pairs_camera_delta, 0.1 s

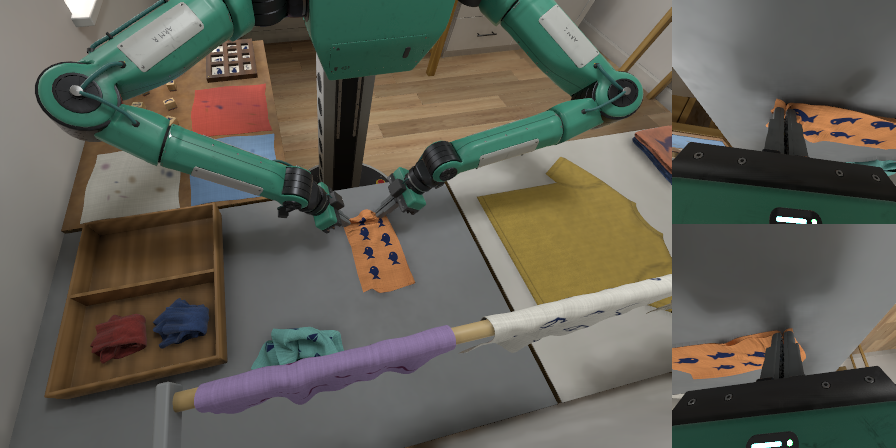R 23 -8 830, 53 33 78, -23 -83 51, 2. L 120 -32 845, -58 53 61, 24 83 -50, 2. Base. Camera 719, 3 -52 -85

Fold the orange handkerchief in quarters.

R: position x=+0 y=-2 z=-10 rotation rx=+0.0 ry=-0.1 rz=+0.1 grip=-2 | L: position x=+2 y=-2 z=-11 rotation rx=+0.0 ry=+0.1 rz=+0.0 grip=-2
